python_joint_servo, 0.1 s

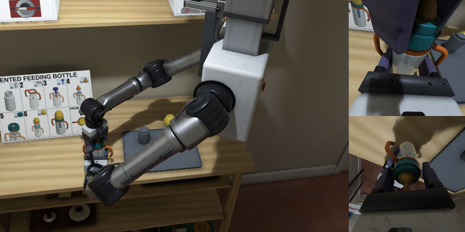R joints 54 -2 -76 67 -128 88 86, 509 90 132, 0 0 -100, -36 -93 0, 68. L joints 49 33 -105 69 -141 -39 17, 509 92 59, 38 -91 -14, -92 -39 0, 59. Torso joints 537. Base. Camera -95 1052 1253, 21 -72 -66, -95 -32 5
right.servo_j([0.949, -0.029, -1.325, 1.170, -2.241, 1.540, 1.501])
right.gripper.move(0.068)
left.servo_j([0.853, 0.567, -1.831, 1.204, -2.456, -0.675, 0.289])
left.gripper.move(0.059)
torso.move(0.537)
base.move(0.000, 0.000, 0.000)

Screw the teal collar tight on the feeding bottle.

right.servo_j([0.999, -0.019, -1.407, 1.170, -2.163, 1.493, 1.037])
left.servo_j([0.853, 0.567, -1.831, 1.204, -2.456, -0.675, 0.288])
left.gripper.move(0.049)
